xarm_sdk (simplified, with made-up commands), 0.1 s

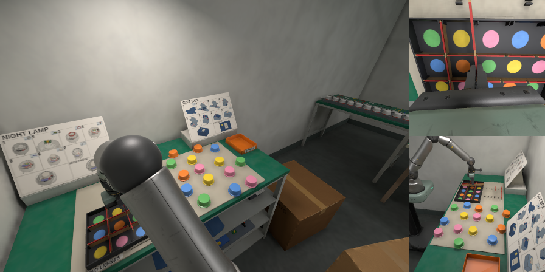R 566 162 83, 7 0 -100, 10 -100 0, 2. Base. Camera 9 103 709, 73 -45 -52, -52 -85 0
arm.set_servo_cartesian([566.3, 161.6, 82.7, 179.7, -4.2, 5.5])
arm.set_gripper_position(17)
base.move(0.0, 0.0, 0.0)

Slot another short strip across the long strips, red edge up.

arm.set_servo_cartesian([555.5, 163.7, 77.9, 179.8, -4.2, 0.3])
arm.set_gripper_position(2)
